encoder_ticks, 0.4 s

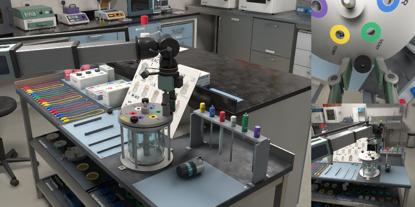R joints 34 94 169 169 0 -93 29, 714 -444 996, 0 -1 -100, 89 46 0, 36. Torso joints 681. Base. Camera -18 -1361 1501, 55 75 -38, 80 -60 -2
2431,3115,169,169,2046,986,2374,36,681,0,0,2048

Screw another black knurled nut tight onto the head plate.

2432,3115,170,170,2049,982,1931,0,681,0,0,2048
